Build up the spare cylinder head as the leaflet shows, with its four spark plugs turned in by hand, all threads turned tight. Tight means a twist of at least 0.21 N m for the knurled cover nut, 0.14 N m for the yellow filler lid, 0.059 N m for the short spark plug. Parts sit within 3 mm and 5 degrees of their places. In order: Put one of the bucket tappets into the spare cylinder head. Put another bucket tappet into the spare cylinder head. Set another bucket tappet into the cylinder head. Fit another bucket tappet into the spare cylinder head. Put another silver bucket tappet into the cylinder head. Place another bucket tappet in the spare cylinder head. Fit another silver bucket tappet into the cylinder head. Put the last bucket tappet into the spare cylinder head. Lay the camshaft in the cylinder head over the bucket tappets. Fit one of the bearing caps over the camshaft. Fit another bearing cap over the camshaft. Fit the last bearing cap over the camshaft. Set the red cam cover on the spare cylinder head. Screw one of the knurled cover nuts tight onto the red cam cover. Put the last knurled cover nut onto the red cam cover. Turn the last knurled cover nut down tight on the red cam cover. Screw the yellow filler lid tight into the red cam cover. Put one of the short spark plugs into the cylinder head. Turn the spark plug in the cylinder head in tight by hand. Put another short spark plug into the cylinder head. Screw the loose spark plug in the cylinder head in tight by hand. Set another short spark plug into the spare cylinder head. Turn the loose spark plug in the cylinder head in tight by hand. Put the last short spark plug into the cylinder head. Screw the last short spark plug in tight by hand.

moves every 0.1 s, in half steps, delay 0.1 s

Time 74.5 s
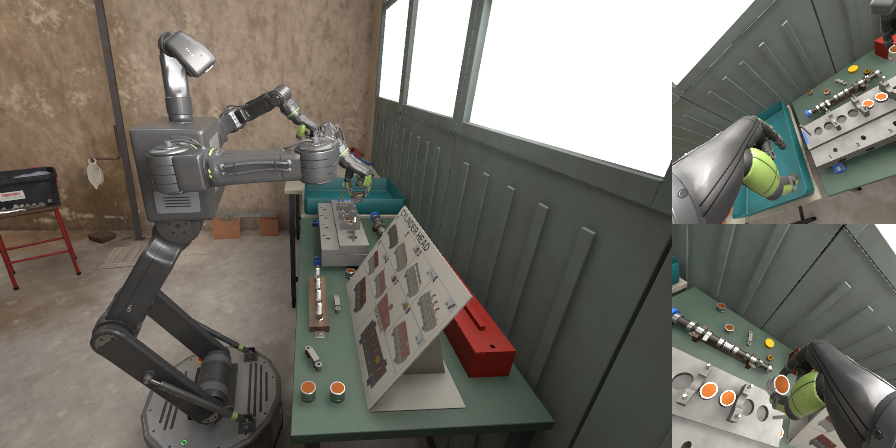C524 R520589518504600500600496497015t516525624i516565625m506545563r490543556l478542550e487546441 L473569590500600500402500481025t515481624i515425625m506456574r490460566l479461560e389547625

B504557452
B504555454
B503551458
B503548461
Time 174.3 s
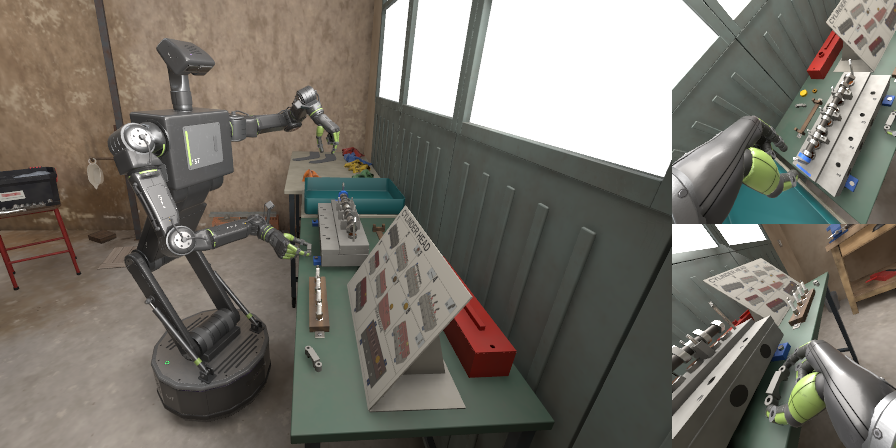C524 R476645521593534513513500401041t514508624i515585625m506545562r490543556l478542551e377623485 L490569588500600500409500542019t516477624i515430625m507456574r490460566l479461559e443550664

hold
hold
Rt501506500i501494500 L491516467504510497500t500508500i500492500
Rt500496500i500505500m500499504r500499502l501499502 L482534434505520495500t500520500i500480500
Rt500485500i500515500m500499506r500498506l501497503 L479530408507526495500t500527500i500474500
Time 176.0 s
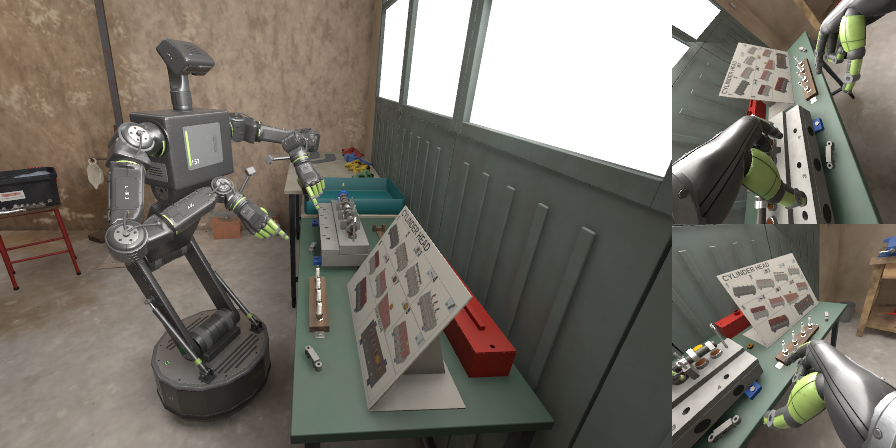C524 R457614491563570533547500412053t515500624i515593625m506544574r490540566l479539559e367603444 L478608531524597508461502592061t516505624i515402626m507456574r490460566l479461559e468567626

R456438434483476525500e460410435 L488598461501528490500
R456440434483476525500e456410446 L489598465501526490500
R456440434483476525500 L490596471501524492500
R456438436481476523500 L493578483499514494500
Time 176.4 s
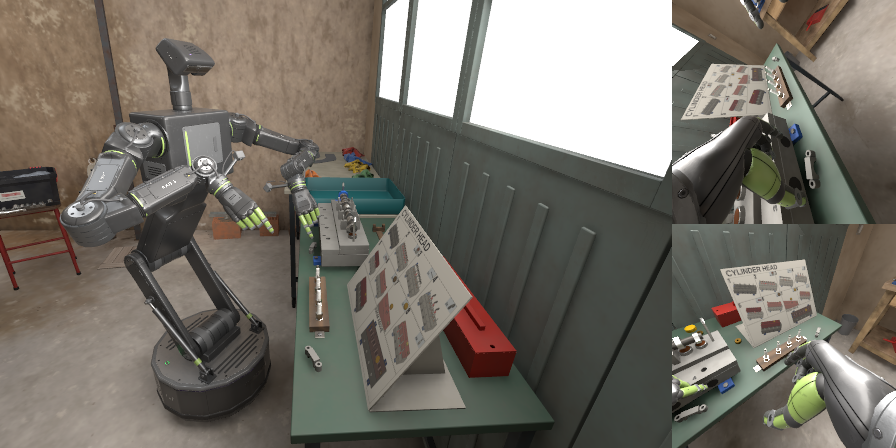C524 R447601476543584533562499421053t515500624i515593625m506544574r490540566l479539559e358583430 L476630523532595504481503598061t516505624i515402626m507456574r490460566l479461559e466578621

R456440436481476523500 L497556494497506496500
R456440436479474523500 L498530500
R457440438479474521500
R456438436477476520500 L500498502
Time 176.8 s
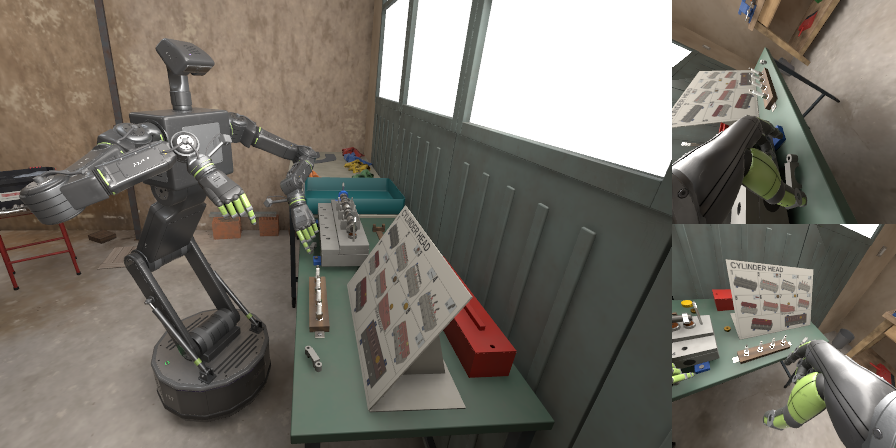C524 R438590463525593527574500432053t515500624i515593625m506544574r490540566l479539559e347568424 L476640521535594501487503599061t516505624i515402626m507456574r490460566l479461559e464584619

R459440437476476518500
R457440438476474518500
R457442438476476516500 L498498502
R462448447478480513500
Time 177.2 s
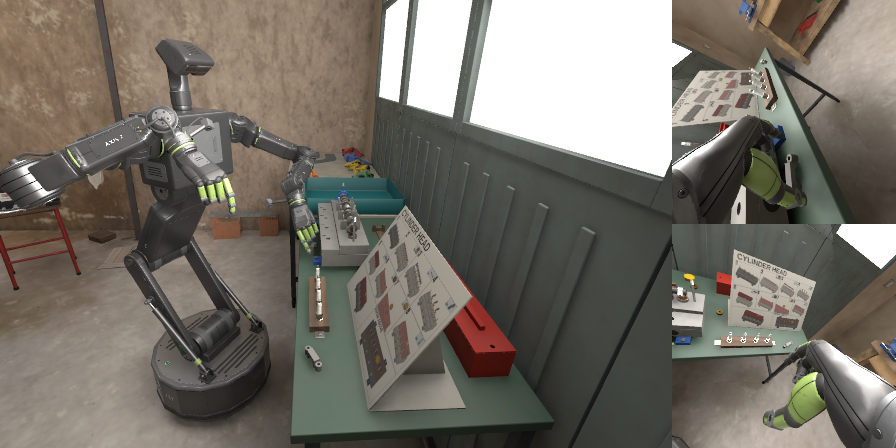C524 R426575446506599511586500449053t515500624i515593625m506544574r490540566l479539559e339559423 L476640521535594501486504599061t516505624i515402626m507456574r490460566l479461559e464584619

R470460460481484511500
R483476478489490506500
hold
R498498502
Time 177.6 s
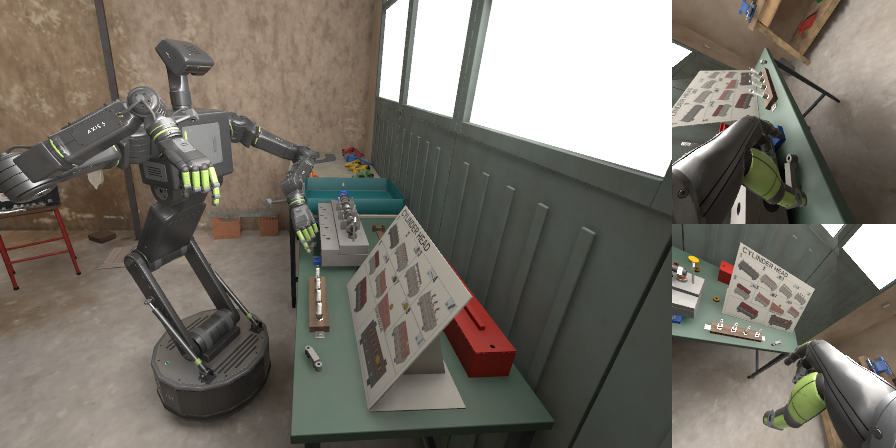C524 R421568438500600501591500458053t515500624i515593625m506544574r490540566l479539559e336555423 L476640521535594501486504599061t516505624i515402626m507456574r490460566l479461559e464584619

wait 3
R499498504
R501498506 L501498504
hold
hold
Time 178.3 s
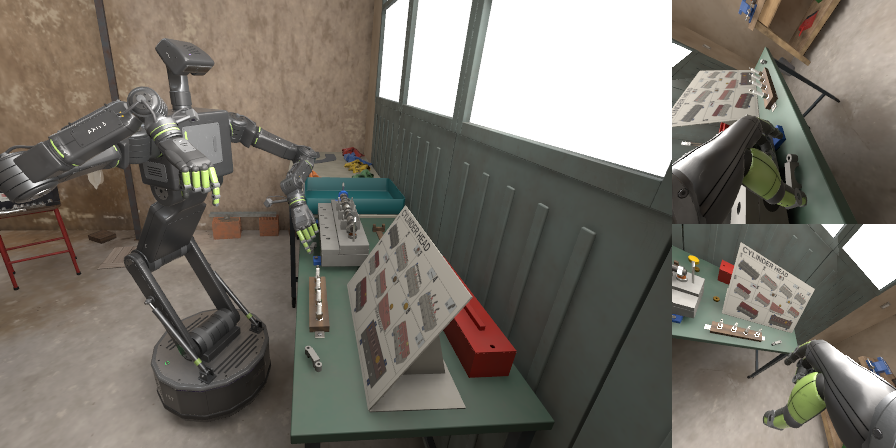C524 R421568438500600500591500458053t515500624i515593625m506544574r490540566l479539559e336555423 L476640521535594501486504599061t516505624i515402626m507456574r490460566l479461559e464584620

hold
L498476502t500494500i500504499
L498462502500504498500
L497478507501516494500
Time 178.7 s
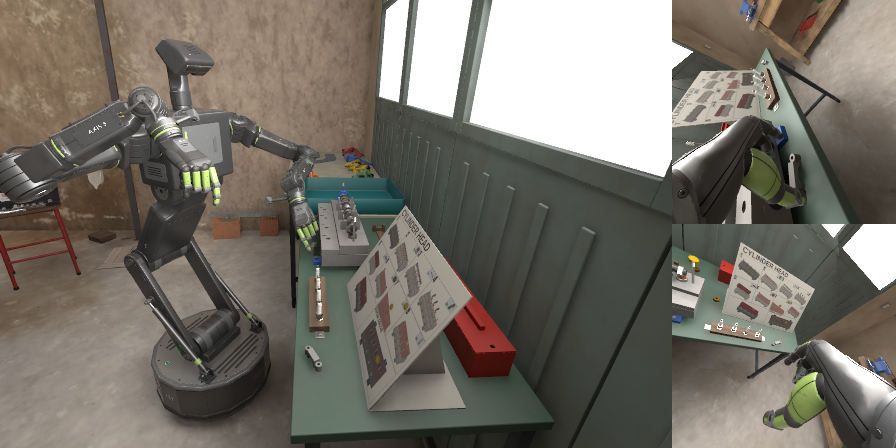C524 R421568438500600500591500458053t515500624i515593625m506544574r490540566l479539559e336555423 L476638521535594501486504599059t516504624i515403626m507456574r490460566l479461559e464584620

L494506511501526490500t500495501i500503501r500500499
L492518515501530490500t499500500i500501500
L491518520501530490500i500501500
L491506520499526490500
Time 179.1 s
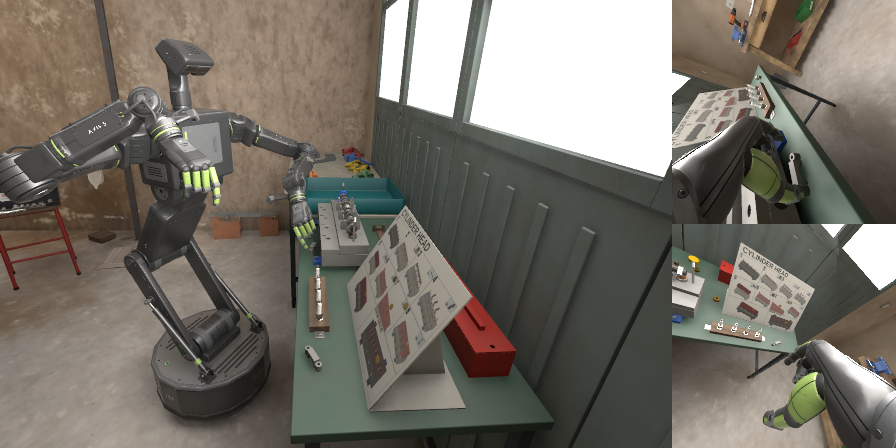C524 R421568438500600500591500458053t515500624i515593625m506544574r490540566l479539559e336555423 L475638523541591495506503600051t515498625i515408625m507456574r490460566l479461559e464581623

L492496513499520492500t500501500
L495492509499510496500
hold
R498498502
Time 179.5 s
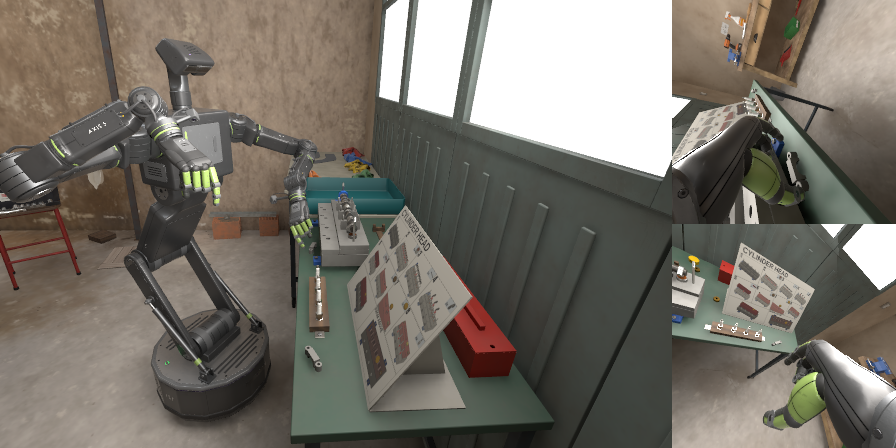C524 R421568438500600500591500458053t515500624i515593625m506544574r490540566l479539559e336555423 L474638525544589489518503598052t515499624i515407625m507456574r490460566l479461559e464579627

hold
L502500502
L510504503
L519508505e504490499
L521508505
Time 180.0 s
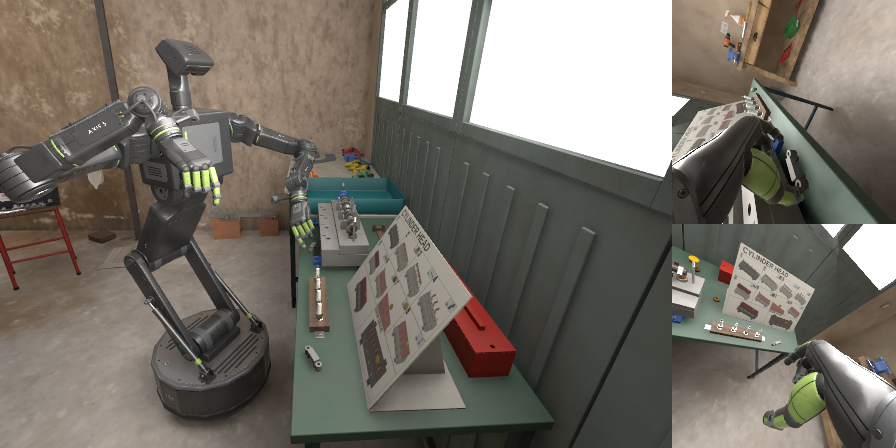C524 R421568438500600500591500458053t515500624i515593625m506544574r490540566l479539559e336555423 L475639525544589489518503598052t515499624i515407625m507456574r490460566l479461559e464578627

L519508505
hold
hold
hold
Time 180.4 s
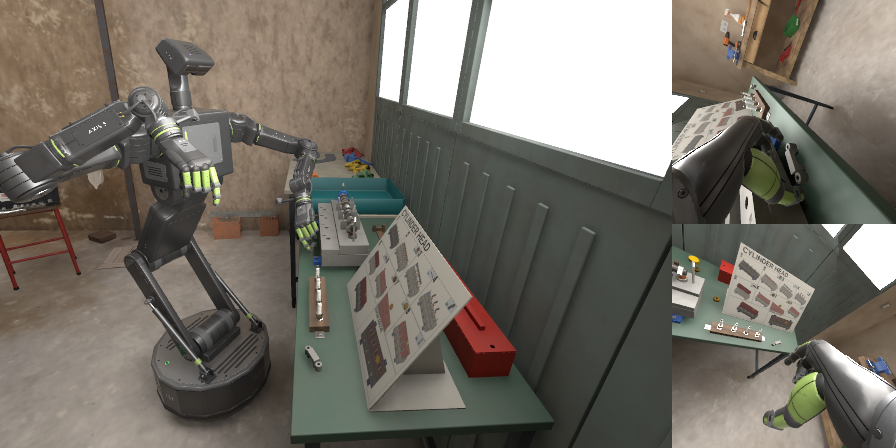C524 R421568438500600500591500458053t515500624i515593625m506544574r490540566l479539559e336555423 L479641526544589489518503598052t515499624i515407625m507456574r490460566l479461559e464577627

hold
L500506502
L500516502
L498518502
L498514502
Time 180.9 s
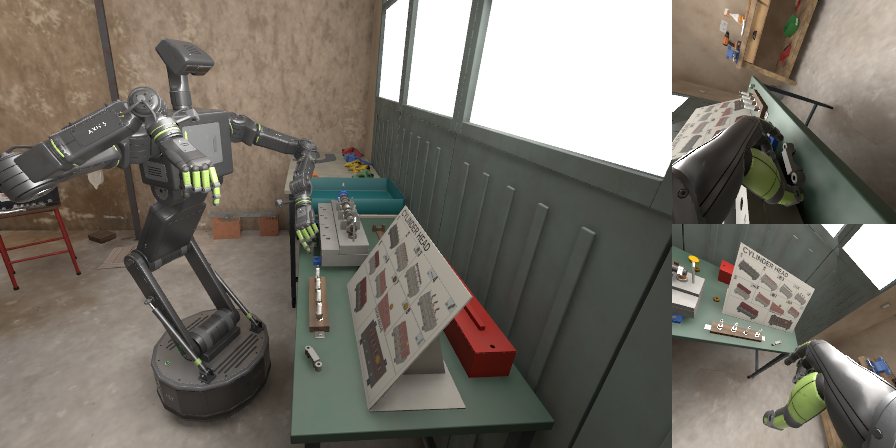C524 R421568438500600500591500458053t515500624i515593625m506544574r490540566l479539559e336555423 L479642526544589489518503598052t515499624i515407625m507456574r490460566l479461559e464578627

L498508502
hold
hold
Lt500495500i500506500
hold
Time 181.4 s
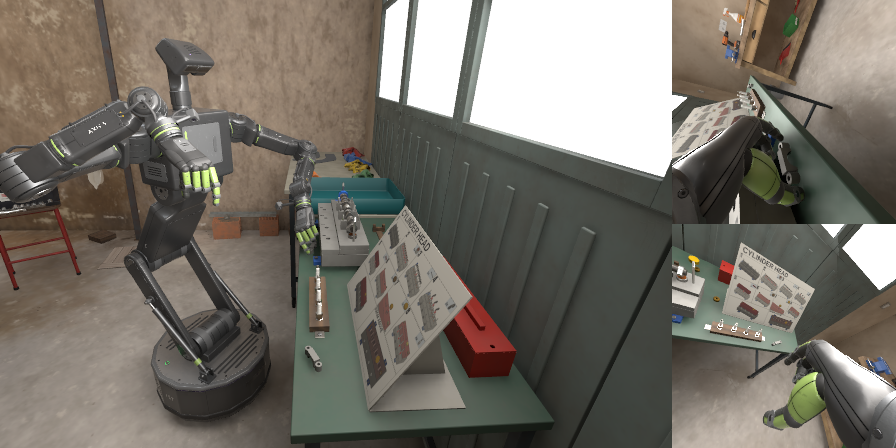C524 R421568438500600500591500458053t515500624i515593625m506544574r490540566l479539559e336555423 L479645526544589489518503598052t515499624i515407625m507456574r490460566l479461559e464579627

L500498500i500506500
Lt501495500i500506500
Lt501495500i500506500
Li500501500
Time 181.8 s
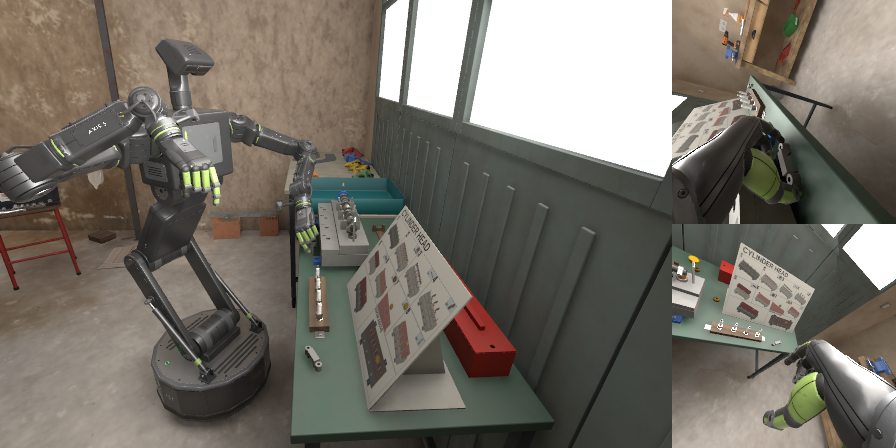C524 R421568438500600500591500458053t515500624i515593625m506544574r490540566l479539559e336555423 L479645526544589489518503598045t515495624i515415625m507456574r490460566l479461559e464579627

Li500504500m500500499
Lt500491500i500509500m500500497r500500498l500499498
Li500510500r500500497l501500497
Lt501490500i501510500m500500497
Lt501490500i501508500m500500497r500500497l501499497
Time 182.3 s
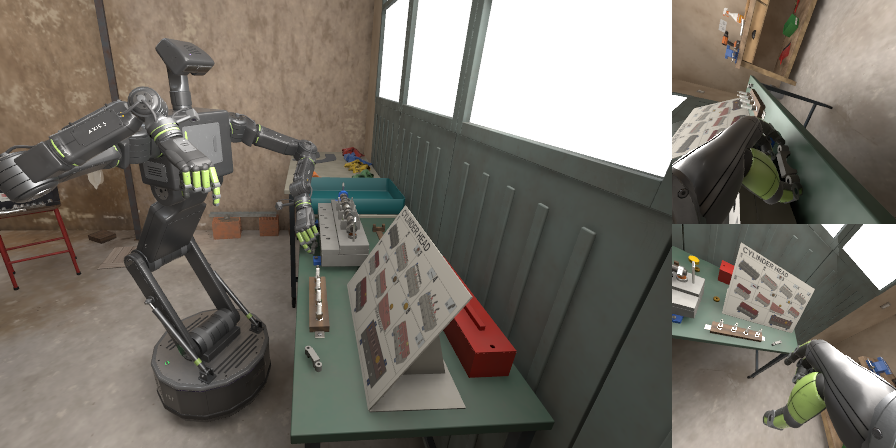C524 R421568438500600500591500458053t515500624i515593625m506544574r490540566l479539559e336555423 L479645526544589489518503598037t514491624i515421625m507456572r490460564l479461558e464579627

Lt501491499i501507499m500500497r500500497l501500498
L498498502t501492499i500507499m500500497l500500498
Lt501492499i500507499m500500497r500500497l500500498
Lt500494500i500506500m500500497l500500498
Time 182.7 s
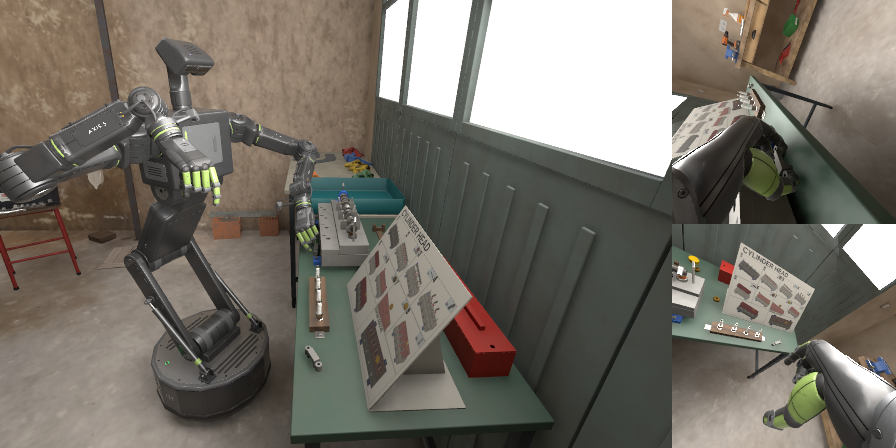C524 R421568438500600500591500458053t515500624i515593625m506544574r490540566l479539559e336555423 L479645526544589489518503598022t515480624i516430624m507456569r490460561l479461555e464579627

Lt499501501i499498501m500500503r500500502l500500502
Lt499499501i499501501m499500508r500500507l500501506
Lt499498501i499502501
Lt500496500l500500504
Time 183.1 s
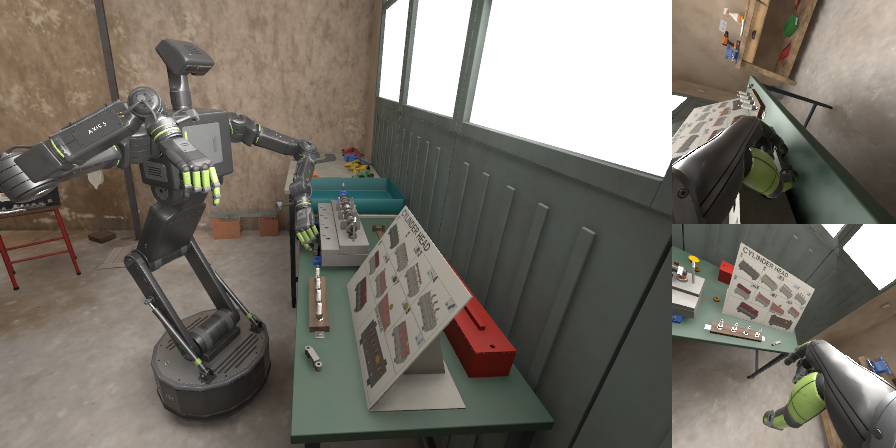C524 R421568438500600500591500458053t515500624i515593625m506544574r490540566l479539559e336555423 L479644526544589489518503598017t515477624i516433625m507456568r490460560l479461554e464579627

Lt500495500i500505500m500500501
Lt500494500i500506500
Lt500495500i500506500
Lt500495500i501506500
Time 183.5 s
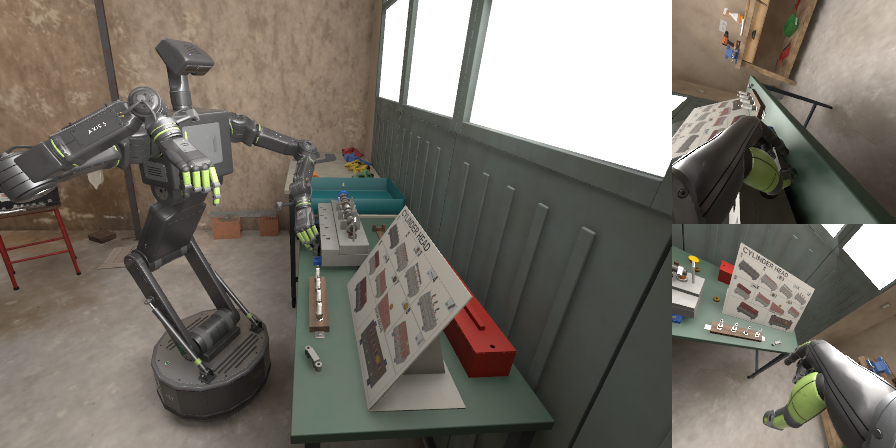C524 R421568438500600500591500458053t515500624i515593625m506544574r490540566l479539559e336555423 L479645526544589489518503598010t515472624i515438626m506456574r490460566l479461560e464579627

Lt500495500i501506500
Lt500495500i501506500
Lt500495500i501506500
Lt500495500
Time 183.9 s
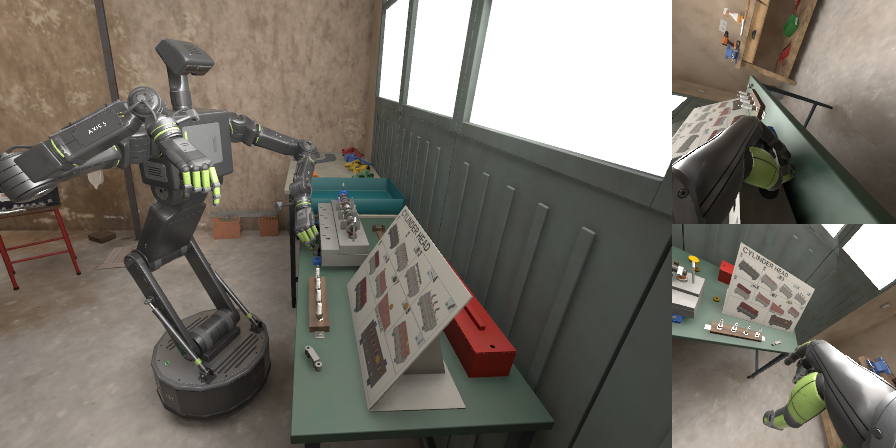C524 R421568438500600500591500458053t515500624i515593625m506544574r490540566l479539559e336555423 L479644526544589489518503598001t515466625i516445626m506456574r490460566l479461560e464579627

L498496502t500495500
L492480501t500495500
L485462506500498500500t500494500
L480454527500486502500t500495498i500503499m500500499r500500499l500500499
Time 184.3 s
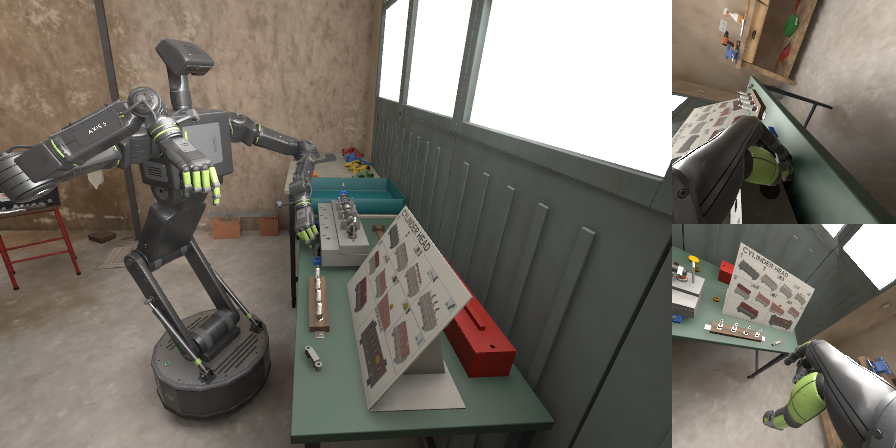C524 R421568438500600500591500458053t515500624i515593625m506544574r490540566l479539559e336555423 L478643525544589489518503598000t515462625i517450625m506456574r490460566l479461560e464579627

L477454548500476502500m500500498r500499498l500500498
L476456558498472502500
L480462555499472504500t501495499i501504499m500500498r500500498
L486472542501478504500t501494499m500500497r500500498l501499498
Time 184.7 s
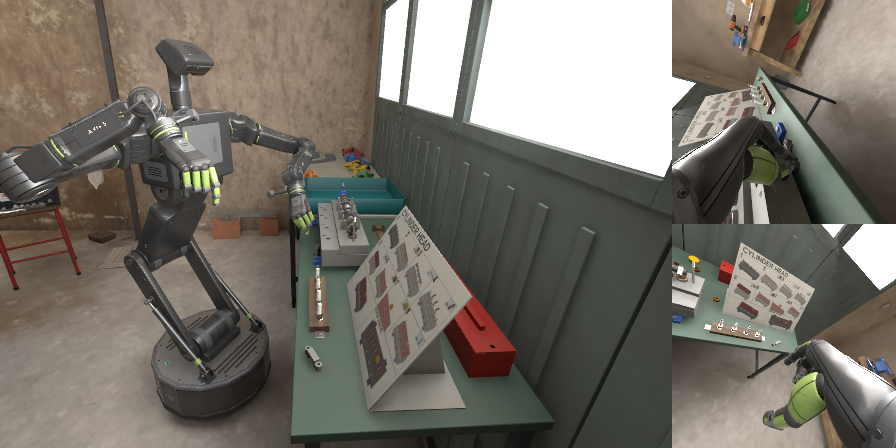C524 R421568438500600500591500458053t515500624i515593625m506544574r490540566l479539559e336555423 L473633534544590495503504600000t515461624i517450625m506456573r490459564l478461558e461577635

L490482528500486502500r500500497
L494490513500494500500t500495498m500500498
Lt500496498i500503499l500500499
hold
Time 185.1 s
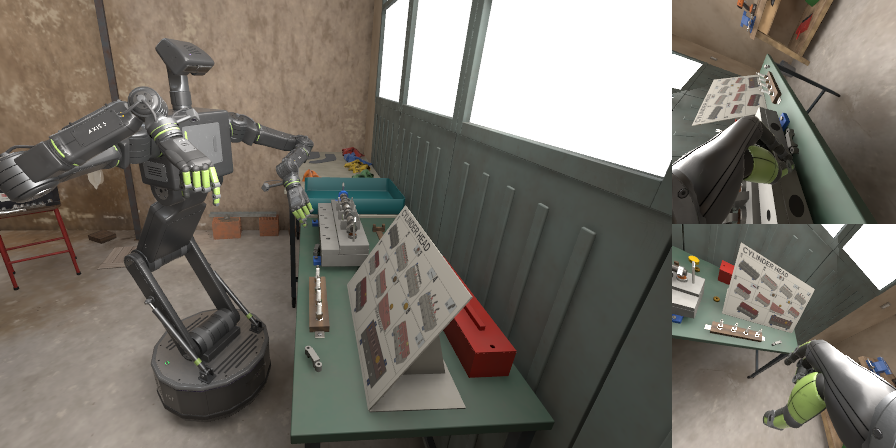C524 R421568438500600500591500458053t515500624i515593625m506544574r490540566l479539559e336555423 L471629541542591500491504600000t515461625i517450625m506456570r490459562l479460556e459576640

Lm500500499
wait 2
L504504487501498494500t500499500i501500500
L510510472504496485500t500512501i499486502m500500502r499500502l500500501
L513514466505496481500t500526501i498472502m500500505l500500502
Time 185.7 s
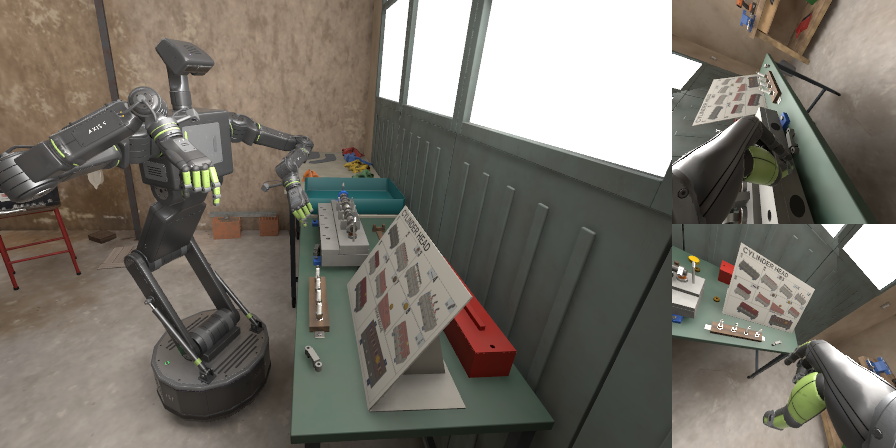C524 R421568438500600500591500458053t515500624i515593625m506544574r490540566l479539559e336555423 L472629540544590501491504600000t514461624i517449625m506456569r491459561l479460556e459577638

L515514462505496479500t500530500i498471501m500500505r500500502
L515512462505494479500i499479499r500500502l500500502
L515512463503496479500i499487498r500500502l500500502
L513514466504496483500r500500502e507518450
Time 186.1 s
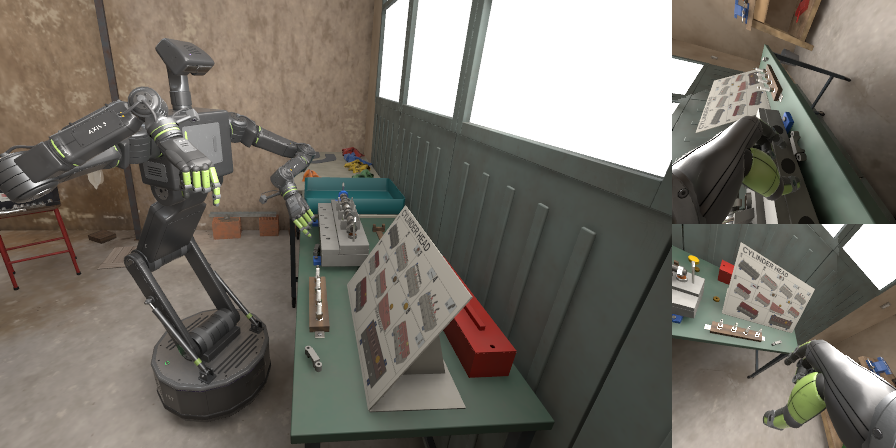C524 R421569438500600500591500458053t515500624i515593625m506544574r490540566l479539559e336555423 L476632531557582506488501599035t514489625i515421627m506456574r490460564l478460558e462584627

L514514472504496487500r500500502
L515512476503498490500t501500500i501500500l501501501
L513514480501500494500i501501500
L514512484499500496500
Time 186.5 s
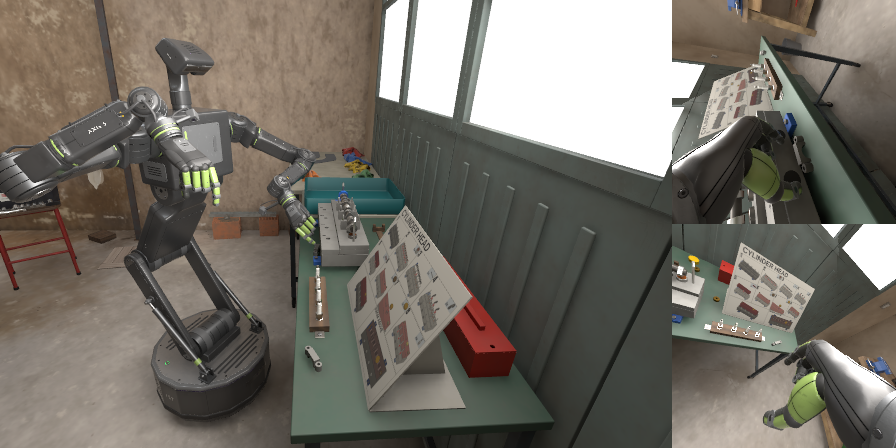C524 R421569438500600500591500458053t515500624i515593625m506544574r490540566l479539559e336555423 L479636524565575510485499599042t515493624i515414626m506456574r490460566l478461559e463588617

L512512488
L507506495
hold
hold
